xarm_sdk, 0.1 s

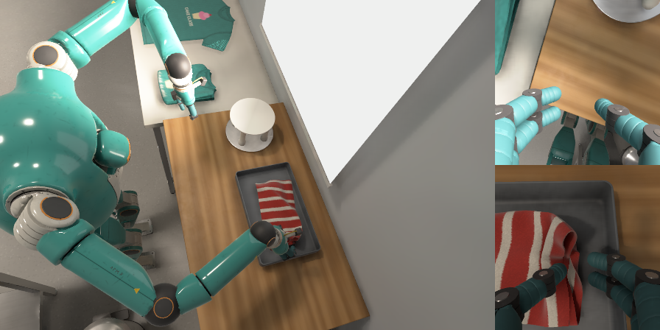R 638 -356 46, 51 -1 -86, 4 -100 3, 21, tips 0 -20 146, 12 18 146, -12 18 146. L 398 150 174, 8 8 -99, 32 -95 -5, 34, tips 0 27 145, 12 -25 147, -12 -25 147. Base. Camera 334 -547 1059, 21 44 -87, 96 -25 11
right.set_servo_cartesian([638.4, -356.1, 45.5, 177.8, -30.3, 3.2])
right.set_gripper_position(141)
right.move_thumb(0.0, -19.7, 145.6)
right.move_index(11.5, 18.3, 146.3)
right.move_middle(-11.5, 18.3, 146.2)
left.set_servo_cartesian([397.8, 149.8, 173.7, -176.9, -5.9, 18.2])
left.set_gripper_position(232)
left.move_thumb(0.0, 26.7, 145.5)
left.move_index(11.5, -24.7, 146.8)
left.move_middle(-11.5, -25.1, 146.5)
base.move(0.0, 0.0, 0.0)

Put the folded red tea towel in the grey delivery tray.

right.set_servo_cartesian([638.1, -361.8, 68.6, 180.1, -30.5, 2.0])
right.set_gripper_position(143)
right.move_thumb(0.0, -19.3, 144.9)
right.move_index(11.5, 19.2, 146.7)
right.move_middle(-11.5, 18.1, 147.0)
left.set_gripper_position(234)
left.move_thumb(0.0, 27.1, 145.2)
left.move_index(11.5, -24.9, 147.2)
left.move_middle(-11.5, -25.4, 146.0)
base.move(0.2, 0.0, 0.0)
